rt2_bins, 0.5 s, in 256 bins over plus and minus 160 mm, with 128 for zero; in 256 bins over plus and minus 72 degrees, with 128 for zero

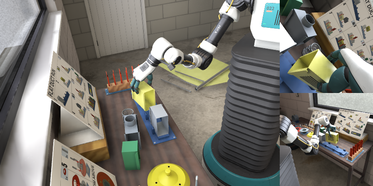R 543 -411 938, -9 -24 -97, 93 -36 1, 48, tips 15 14 124, 24 77 125, 7 77 125, -10 42 56, -22 42 51. Base. Camera 1207 197 1521, -60 -57 -56, -63 77 -10

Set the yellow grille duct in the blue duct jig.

0 126 157 115 128 129 108 165 128 128 128 128 128 128 128 128 128 128 128 128 128 128 128 128 128 128
